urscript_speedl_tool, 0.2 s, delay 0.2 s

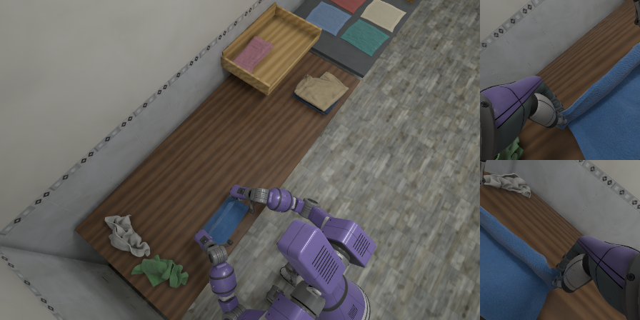R 1 1497 447, -13 99 6, -89 -14 43, 2, tips 16 34 125, 21 52 126, 6 50 127, -13 47 122. L -152 1496 236, -10 99 10, 69 14 -71, 0, tips 14 -38 125, 20 -54 126, 2 -51 126, -13 -47 122. Base. Camera 1583, 2 91 41, 100 -2 0

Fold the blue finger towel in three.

speedl(in_tool([0.014, -0.058, 0.035, 0.00, 0.00, 0.00]), a=5) # right
rq_move(255) # right
set_thumb([0.000, 0.000, 0.000]) # right
set_index([0.000, 0.000, 0.000]) # right
set_middle([0.000, 0.000, 0.000]) # right
set_ring([0.000, 0.000, 0.000]) # right
speedl(in_tool([0.009, 0.063, 0.038, 0.00, 0.00, 0.00]), a=5) # left
rq_move(255) # left
set_thumb([0.000, 0.000, 0.000]) # left
set_index([0.000, 0.000, 0.000]) # left
set_middle([0.000, 0.000, 0.000]) # left
set_ring([0.000, 0.000, 0.000]) # left
set_base([0.000, 0.000, 0.00])
